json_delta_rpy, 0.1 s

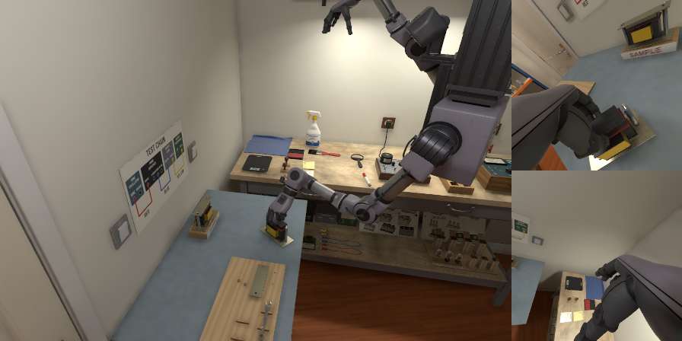R 555 -37 1726, 0 0 -100, 100 0 0, 96, tips 15 -12 123, 26 105 124, 5 106 125, -16 106 122, -40 102 103. L 524 388 986, 2 0 -100, -12 -99 0, 29, tips 16 -25 124, 23 -70 125, 5 -69 125, -12 -43 55, -28 -40 51. Base. Camera -133 1225 1857, 59 -63 -50, -74 -67 -2

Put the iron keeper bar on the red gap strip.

{"left": {"position": {"x": -0.1, "y": -0.1, "z": -0.4}, "grip": 0.15, "thumb": {"thumb_x": -1.8, "thumb_y": 21.5, "thumb_z": 11.0}, "index": {"index_x": 0.5, "index_y": -12.4, "index_z": 4.5}, "middle": {"middle_x": 0.0, "middle_y": -11.5, "middle_z": 5.9}}}
